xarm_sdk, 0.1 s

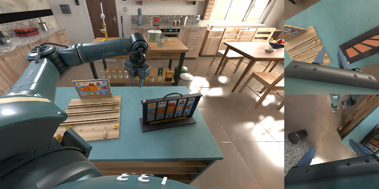R 320 -240 418, 0 0 -100, 0 100 0, 110. L 481 343 260, 16 19 -97, 4 -98 -19, 39. Base. Head 34 40. Camera 99 48 585, 63 43 -64, 56 -83 0
right.set_servo_cartesian([320.0, -239.6, 417.7, 180.0, 0.0, -180.0])
right.set_gripper_position(850)
left.set_servo_cartesian([481.0, 343.3, 260.2, -169.0, -9.3, 0.7])
left.set_gripper_position(304)
base.move(0.0, 0.0, 0.0)
head.move(34.3, 40.1)

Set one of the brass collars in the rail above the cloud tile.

right.set_servo_cartesian([320.1, -239.6, 417.8, 180.0, 0.0, -180.0])
left.set_servo_cartesian([465.5, 399.4, 237.1, -173.4, -7.6, 12.6])
head.move(34.2, 40.1)
